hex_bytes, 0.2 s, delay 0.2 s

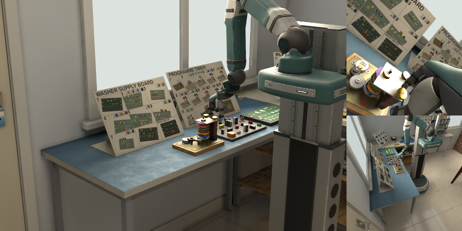R 188 708 2179, 0 100 0, -56 0 83, 24, tips 15 21 124, 15 77 126, 6 43 74. Base. Camera 1625, 0 31 95, 100 1 0

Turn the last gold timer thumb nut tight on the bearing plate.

800800800800800800C418008008008047EA7FA800800800800800800
